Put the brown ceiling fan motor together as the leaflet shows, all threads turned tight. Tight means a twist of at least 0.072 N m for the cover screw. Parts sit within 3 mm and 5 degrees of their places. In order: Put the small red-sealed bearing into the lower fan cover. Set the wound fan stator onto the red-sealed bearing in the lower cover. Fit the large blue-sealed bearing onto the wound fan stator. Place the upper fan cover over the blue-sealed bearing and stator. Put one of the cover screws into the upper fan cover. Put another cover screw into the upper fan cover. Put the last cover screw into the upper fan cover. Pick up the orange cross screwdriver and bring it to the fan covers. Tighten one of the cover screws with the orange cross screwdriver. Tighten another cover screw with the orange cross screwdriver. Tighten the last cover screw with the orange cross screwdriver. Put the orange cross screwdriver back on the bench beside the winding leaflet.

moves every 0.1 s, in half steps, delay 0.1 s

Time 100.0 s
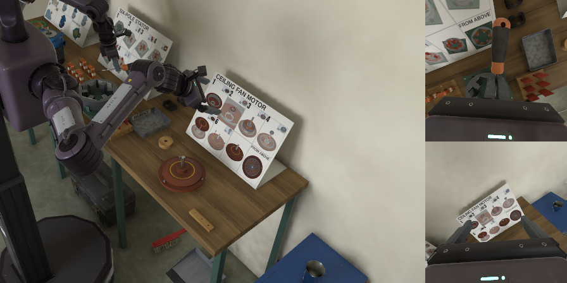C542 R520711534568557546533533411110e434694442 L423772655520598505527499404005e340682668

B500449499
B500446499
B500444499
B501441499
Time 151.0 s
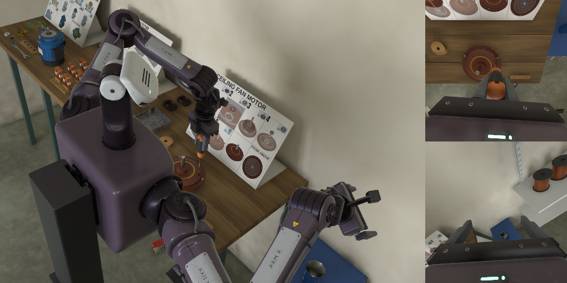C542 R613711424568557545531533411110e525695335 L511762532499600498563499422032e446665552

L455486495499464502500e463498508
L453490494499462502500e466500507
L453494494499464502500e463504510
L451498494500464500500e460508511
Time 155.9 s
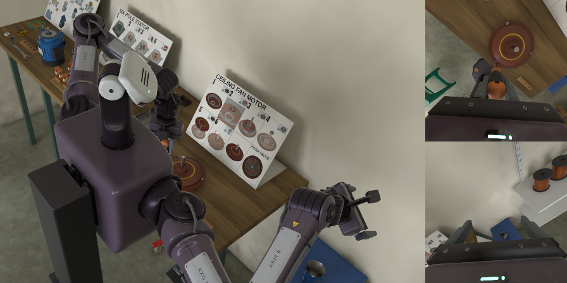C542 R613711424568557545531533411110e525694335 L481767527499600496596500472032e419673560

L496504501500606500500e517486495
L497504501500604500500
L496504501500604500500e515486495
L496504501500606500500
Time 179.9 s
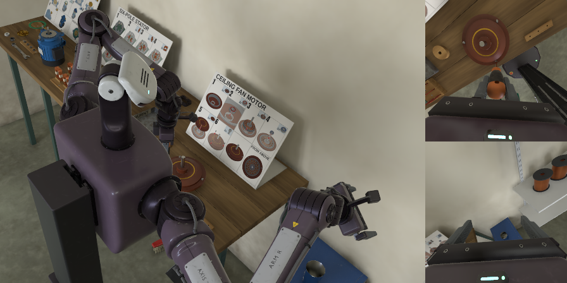C542 R613711424568557545531533411110e525695335 L481768528495600500498500400032e423670558

L497510503499606497500e504492495
L497510501501606498500e503506503
L497510501500606500500e504516508
L499510502498606499500e499510504
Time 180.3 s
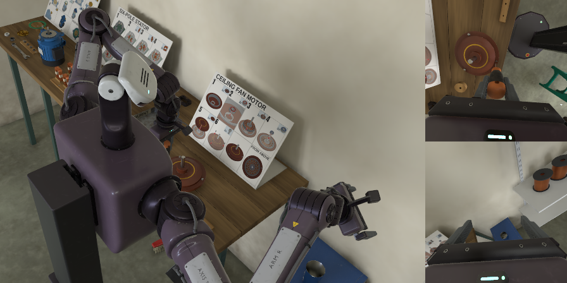C542 R613711424568557545531533411110e525694335 L481768528497600503427500432032e423668558

L497508501498598499500
L497500501500562500500
L496492501500514500500
L496490499500460500500
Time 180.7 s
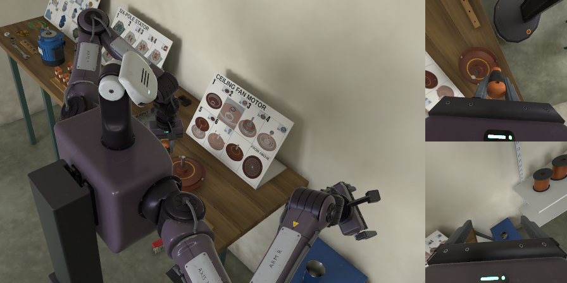C542 R613711424568557545531533411110e525695335 L481768528499600504402499481032e422669558

L496494499501418498500
L496500499501400498500e503506503
L496500499500396500500
L496498499500396500500
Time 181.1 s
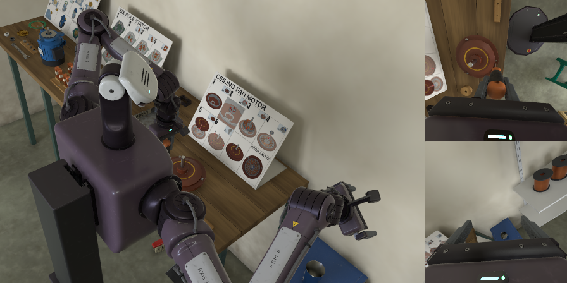C542 R613711424568557545531533411110e525695335 L481767528497600503431500427032e422670558

L496498499500396500500e498508506
L498500499500396500500
L498500499500396500500e497500501
L496500499501396498500
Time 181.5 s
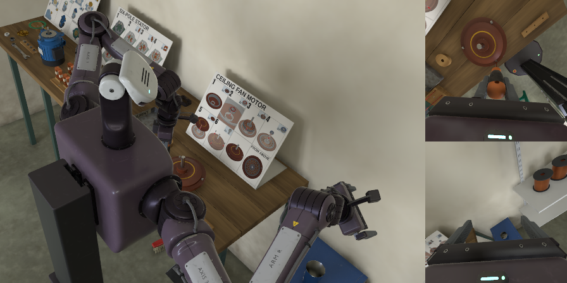C542 R613711424568557545531533411110e525694335 L481767528496600499504500400032e422672559

L498498499501396498500e491506501
L498500499500396500500
L498500499500396500500
L498500499500396500500e492512504
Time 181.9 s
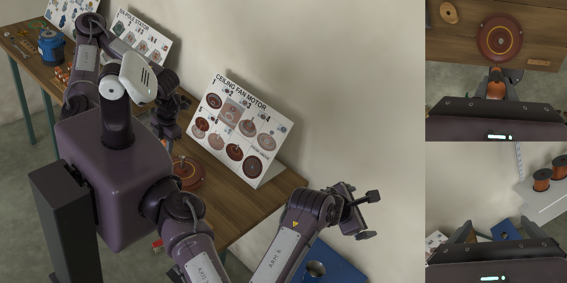C542 R613711424568557545531533411110e525694335 L481767528497600497575500434032e420673560

L498498499500396500500
L498498499500396500500
L498500499500396500500e493508502
L498498499500396500500
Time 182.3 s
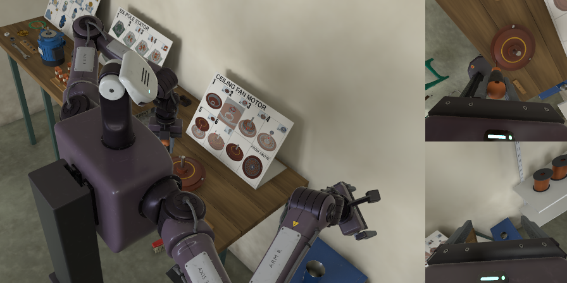C542 R613711424568557545531533411110e525694335 L481767528500600496600500508032e417676561

L497498501500396500500
L499500502500396500500e499504502
L499500502500396500500
L497498501500398500500
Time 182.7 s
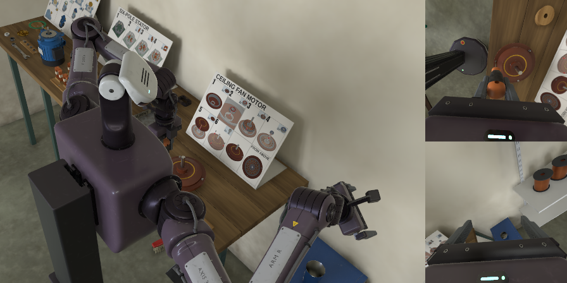C542 R613711424568557545531533411110e525695335 L482767528503600498563500578032e416678561

L497498501500398500500e504502501
L497500501500396500500
L496500499500402500500
L496502499500440500500
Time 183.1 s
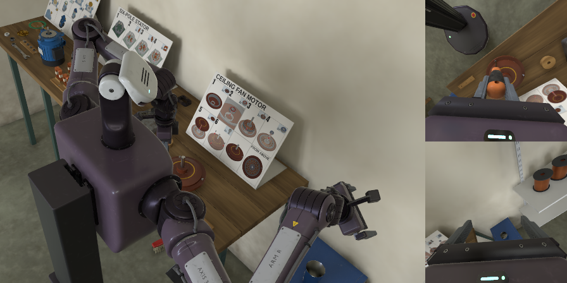C542 R613711424568557545531533411110e525694335 L482767528503600501489500599032e416679561

L497504501
L497508501
L496512501500500500500e504498499
hold
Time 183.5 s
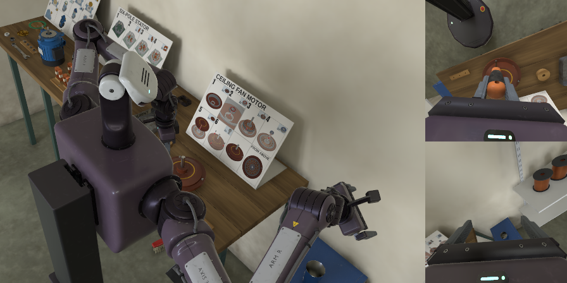C542 R613711424568557545531533411110e525694335 L482768528504600501473500596032e417680562

L496510501
hold
L495510502500500500500
hold
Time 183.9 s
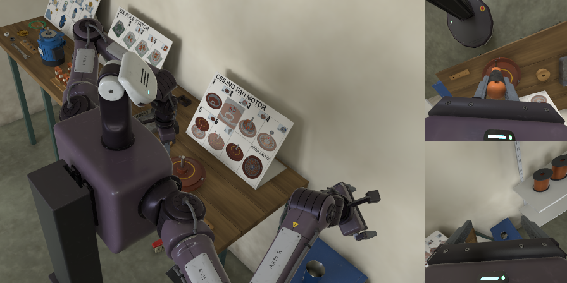C542 R613711424568557545531533411110e525695335 L482768528504600501472500596032e417679562

L496510501500508500500
L496510501500544500500
L496510499500580500500
L496510499502598501500e502494501
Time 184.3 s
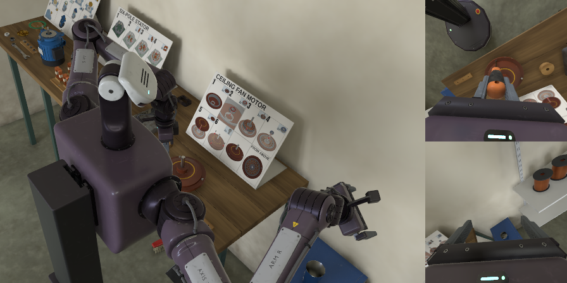C542 R613711424568557545531533411110e525695335 L482768528504600500495500600032e417679562

L496510499502602501500e506494500
L496510501500602500500e502498501
L494510500500602500500e504496499
L494510500501602498500e508492496
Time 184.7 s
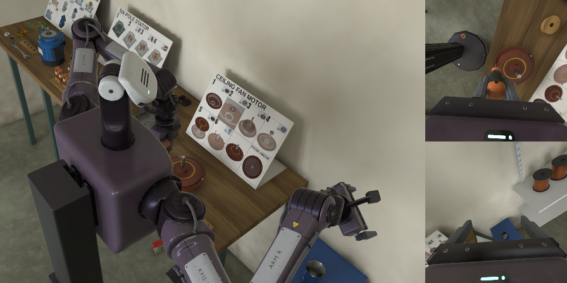C542 R613711424568557545531533411110e525694335 L482768528503600497565501576032e416678561

L494510500501602498500e507494498
L496510501502602501500
L496510501503602499500
L495510502501602498500
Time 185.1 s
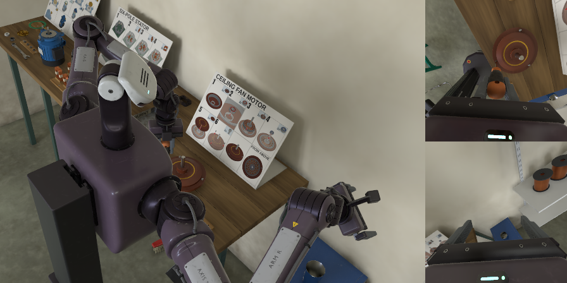C542 R613711424568557545531533411110e525695335 L481768527500600496600500508032e418676561

L495510502501602498500e511490498
L495510502501602498500e514486496
L495510502501596498500e514490496
L495510502501560498500
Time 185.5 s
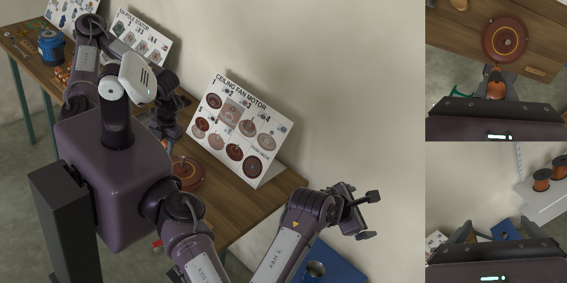C542 R613711424568557545531533411110e525694335 L481768527497600496578500438032e420674560

L497510501501522498500
hold
hold
L497510501501490498500
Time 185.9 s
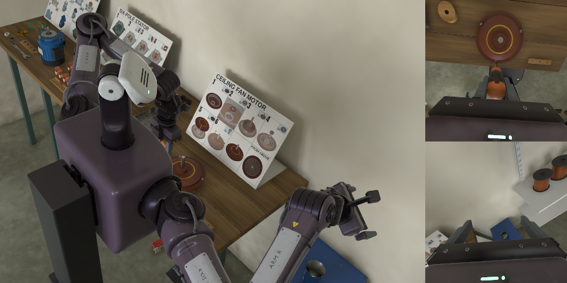C542 R613711424568557545531533411110e525694335 L481768527497600497567500426032e421673560

L497508501501476498500
L497500501501480498500
L497490503
L501476509501494498500
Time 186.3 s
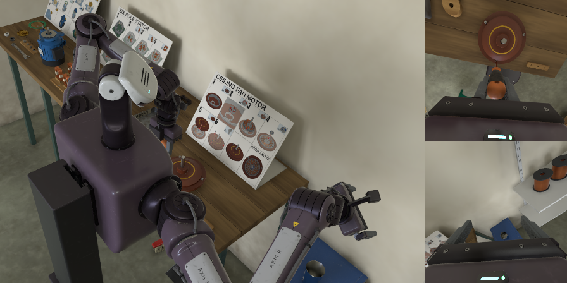C542 R613711424568557545531533411110e525695335 L481768527497600496576500435032e420674560

L504470514503486499500
L508472526500476500500
L514478539500468500500
L516484544500464500500
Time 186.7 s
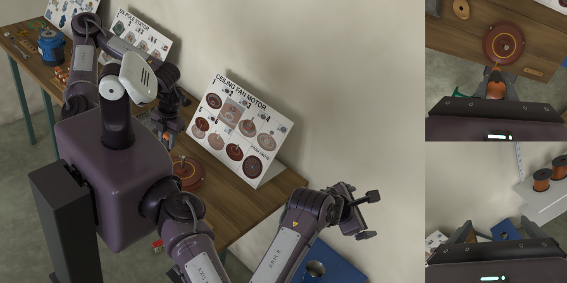C542 R613711424568557545531533411110e525694335 L483762532498600496584500446032e417673559

L518486546500464500500e503494497
L516490546500464500500e505494498
L516492546502464501500
L516498546502464501500
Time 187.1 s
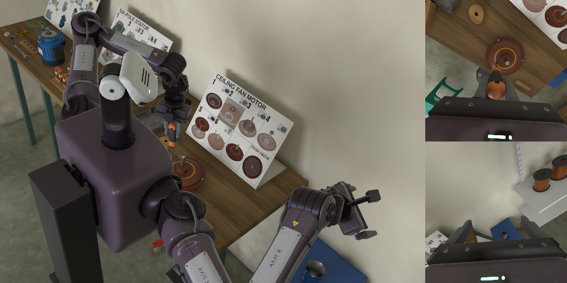C542 R613711424568557545531533411110e525695335 L487760542499600496596500471032e417672559

L516502546501464498500
L518504546501464498500
L517506548500464500500
L516506546500464500500
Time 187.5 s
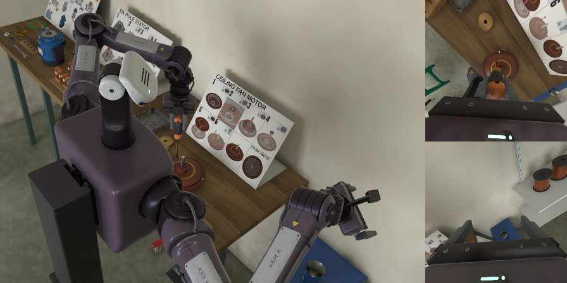C542 R613711424568557545531533411110e525695335 L492760553500600496600500499032e419674560

L515508541500466500500
L512506532503474499500
L507504522503474499500e513498500
L502502511500444500500e506504502
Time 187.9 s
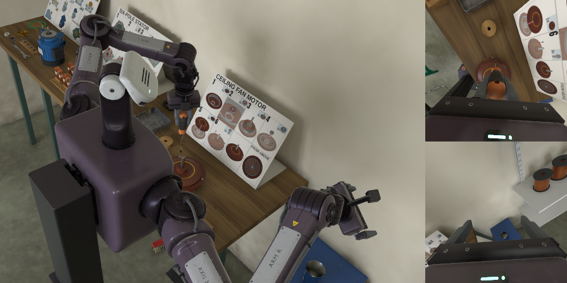C542 R613711424568557545531533411110e525695335 L495762561501600497597500523032e422675561

L501498504500412500500e499510504
L497498501500398500500
L497500501500392500500
L497500501500392500500e500500500
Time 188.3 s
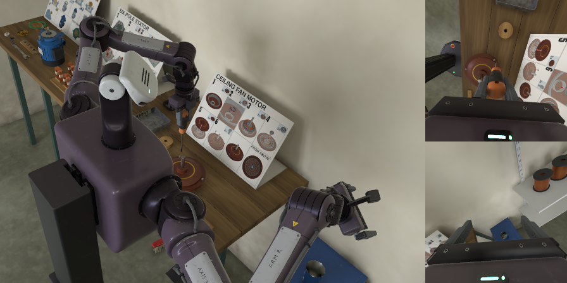C542 R613711424568557545531533411110e525694335 L496762563503600498562500579032e422677561

L497498501500394500500e501488496
L498498499500392500500
L497498501500392500500e504504501
L497498501500392500500e510490497
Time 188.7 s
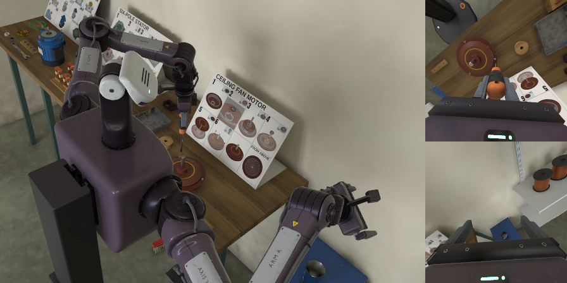C542 R613711424568557545531533411110e525695335 L496762563503600501483500599032e421677561

L497498501501400498500e508488496
L496500499501440498500
L496500499500480500500
hold
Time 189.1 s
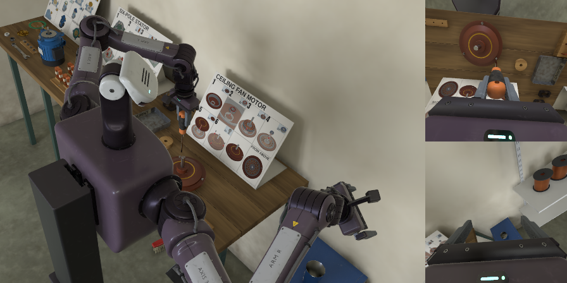C542 R613711424568557545531533411110e525695335 L496762563503600503432500574032e422676561

hold
L491508495
L489516490
L490518492
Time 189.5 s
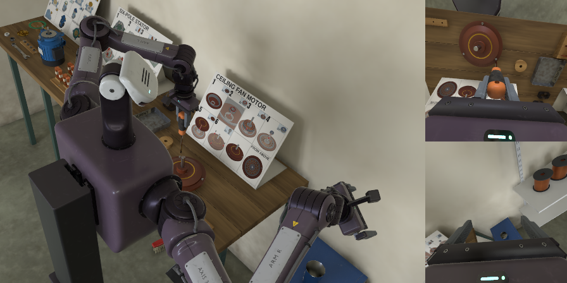C542 R613711424568557545531533411110e525695335 L495764562502600503432499573032e422677561

L494514498
L497512501
L498512499
hold
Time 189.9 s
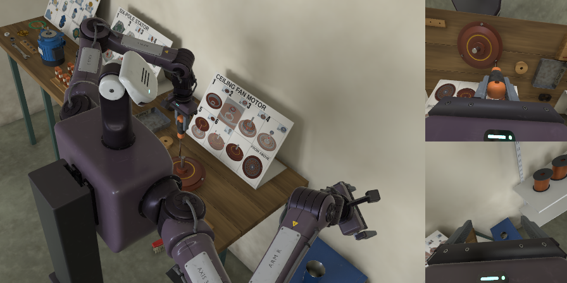C542 R613711424568557545531533411110e525695335 L495767562502600503432500573032e422678562

L496506499
hold
hold
L497506501498544499500
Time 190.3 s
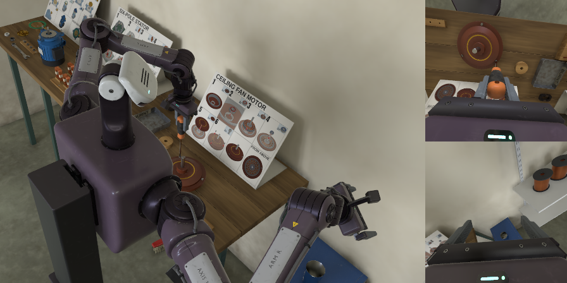C542 R613711424568557545531533411110e525695335 L495767562502600503432499573032e422678562

L498506499498588499500e499492497
L497506497500602500500
L497506497500606500500
L497506497500606500500e503490497
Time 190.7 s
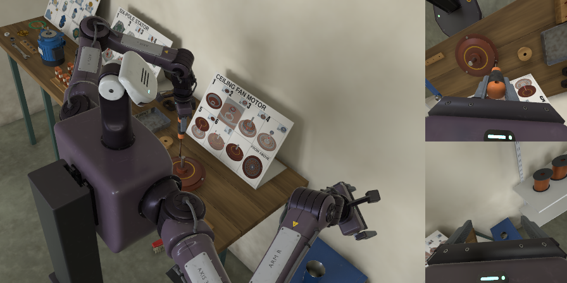C542 R613711424568557545531533411110e525694335 L495767561503600501488500599032e422677561

L494506498500604500500
L494506498500606500500e506486496
L494506498500606500500
L494504498500604500500e508504503
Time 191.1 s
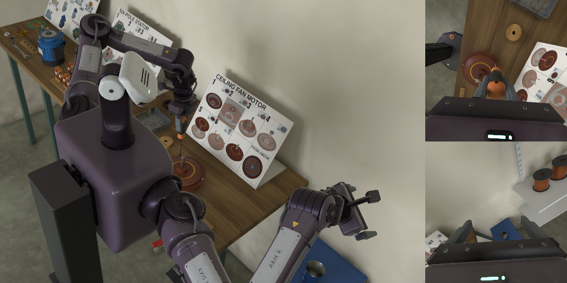C542 R613711424568557545531533411110e525694335 L495767561503600498563500577032e422674560

L494504498500604500500
L494504500501606498500
L494504500501606498500
L496504501500604500500
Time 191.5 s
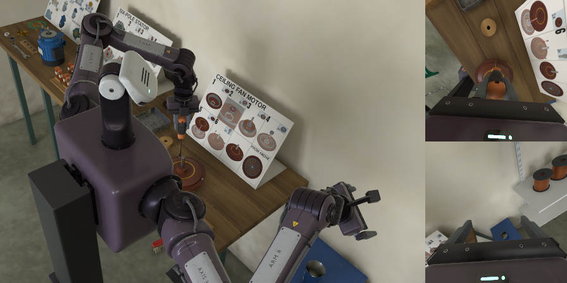C542 R613711424568557545531533411110e525694335 L494767560500600496600500508032e423674560

L496504501500604500500
L496504501501606498500
L495504502501606498500e506506502
L495504502501604498500
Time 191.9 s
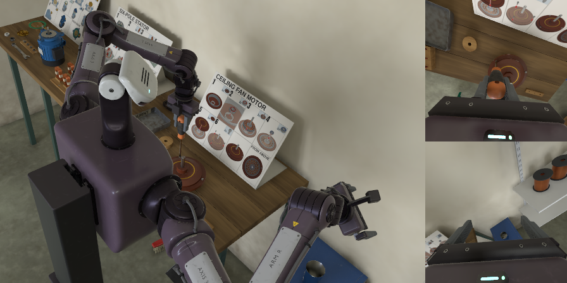C542 R613711424568557545531533411110e525694335 L494767561497600497575500434032e426671559

L497504503499604497500
L497504503498606499500e506504502
L497504501501606498500
L497504501501604498500
